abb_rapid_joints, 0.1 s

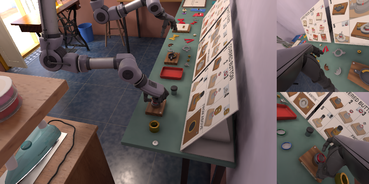R joints -17 12 103 10 -49 4, 387 -333 48, 0 0 -100, 100 0 0, 23, tips 16 20 109, 23 72 110, 5 43 71, -11 40 64, -27 38 57. L joints 3 -2 106 155 80 -142, 487 212 133, 0 0 -100, -77 -64 0, 96, tips 15 12 123, 26 -105 124, 5 -106 125, -16 -106 122, -40 -102 103. Torso joints 644. Base. Camera 390 -1017 696, -9 76 -65, 99 3 -10
T_ROB_R: MoveAbsJ [-16.6,12.1,103.2,9.7,-49.1,3.5], vmax, fine, tool0;
T_ROB_R: g_MoveTo 22.8;
T_ROB_R: Set_thumb [15.6,19.7,108.9];
T_ROB_R: Set_index [23.2,71.8,110.1];
T_ROB_R: Set_middle [5.0,43.1,70.9];
T_ROB_R: Set_ring [-11.3,39.5,63.6];
T_ROB_R: Set_little [-27.1,37.5,57.3];
T_ROB_L: MoveAbsJ [3.0,-1.8,106.2,155.0,79.9,-142.4], vmax, fine, tool0;
T_ROB_L: g_MoveTo 96.0;
T_ROB_L: Set_thumb [15.0,12.0,123.1];
T_ROB_L: Set_index [25.9,-105.4,124.4];
T_ROB_L: Set_middle [5.0,-106.2,125.3];
T_ROB_L: Set_ring [-16.1,-106.3,121.7];
T_ROB_L: Set_little [-39.7,-102.0,103.2];
Set_torso [643.6];
Set_base [0.0,0.0,0.0];

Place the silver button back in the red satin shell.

T_ROB_R: MoveAbsJ [-16.7,12.2,103.6,9.7,-49.4,3.6], vmax, fine, tool0;
T_ROB_R: g_MoveTo 22.5;
T_ROB_R: Set_thumb [16.0,20.0,108.7];
T_ROB_R: Set_index [23.3,72.1,110.1];
T_ROB_R: Set_middle [5.0,44.0,73.0];
T_ROB_R: Set_ring [-11.5,39.9,65.5];
T_ROB_R: Set_little [-27.4,37.6,59.0];
Set_base [-0.1,0.2,0.0];
